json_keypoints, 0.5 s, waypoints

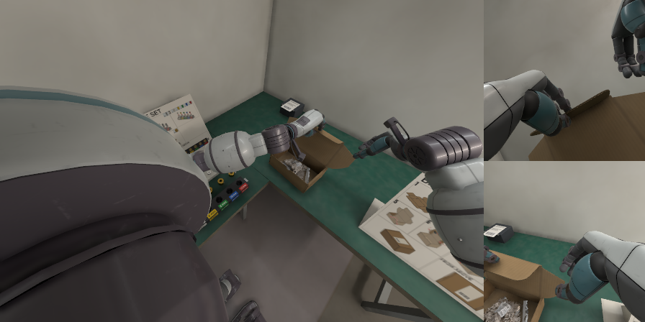R 709 55 1054, 1 42 -91, 100 -4 -1, 28, tips 21 33 154, 30 82 155, 6 83 155. L 693 244 1049, 71 -3 -70, -70 3 -72, 0, tips 22 -50 152, 35 -69 155, 5 -70 155. Base. Camera 110 57 1513, 40 45 -80, 75 -66 0
{"right": {"points": [707.8, 5.3, 1162.9, 684.5, 56.3, 1054.0, 733.0, 54.5, 1053.6], "thumb": [21.1, 33.5, 153.8], "index": [29.9, 81.8, 154.5], "middle": [6.2, 82.9, 154.6]}, "left": {"points": [607.5, 247.8, 1132.5, 686.3, 244.3, 1041.5, 700.3, 243.8, 1055.8], "thumb": [22.1, -50.1, 152.0], "index": [34.6, -68.8, 155.2], "middle": [5.4, -69.6, 154.5]}, "base": [0.0, 0.0, 0.000]}

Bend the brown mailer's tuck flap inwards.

{"right": {"points": [708.7, 4.7, 1162.9, 685.8, 55.8, 1054.1, 733.6, 54.0, 1053.7], "thumb": [21.2, 33.7, 153.8], "index": [29.9, 81.8, 155.1], "middle": [6.1, 83.2, 154.7]}, "left": {"points": [591.3, 258.0, 1189.0, 640.8, 254.9, 1079.3, 658.3, 254.0, 1089.0], "thumb": [21.9, -48.9, 152.1], "index": [34.4, -69.2, 155.1], "middle": [5.7, -71.0, 154.4]}, "base": [0.2, 0.0, 0.000]}
